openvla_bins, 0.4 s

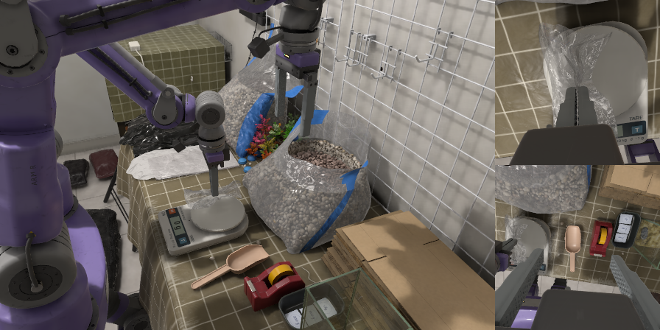R 86 -88 716, 0 83 56, 45 50 -74, 80. L -88 68 991, -1 82 57, 29 55 -78, 2. Camera 704, 0 -83 -56

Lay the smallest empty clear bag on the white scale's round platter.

128 128 128 128 128 128 255 136 157 126 128 128 128 14
